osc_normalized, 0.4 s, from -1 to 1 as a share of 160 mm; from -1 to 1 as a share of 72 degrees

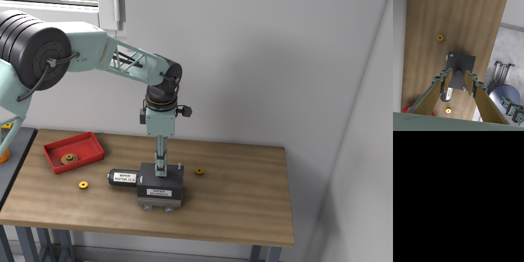R 811 -480 147, 0 -1 -100, -100 -6 0, 44. Camera -290 -601 1237, 76 1 -65, 6 -100 5

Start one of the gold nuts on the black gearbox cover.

[0.174, -0.189, 0.052, -0.001, 0.001, 0.382, 0.50]
